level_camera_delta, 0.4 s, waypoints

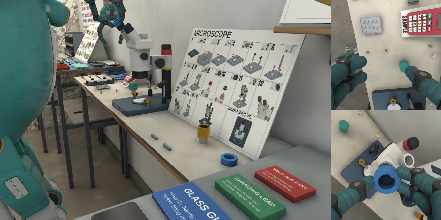R -171 -10 961, 54 79 29, 84 -48 -24, 26, tips 0 -23 145, 12 21 146, -12 21 146. L -239 75 1232, -1 100 0, 94 1 33, 51, tips 0 35 146, 12 -34 146, -12 -33 146. Base. Camera 305, 0 31 95, 100 0 0

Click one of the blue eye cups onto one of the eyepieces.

R502504501500500500485t500529488i500475490m500476491 L500501500500500500501t500500500i500500500m500500500
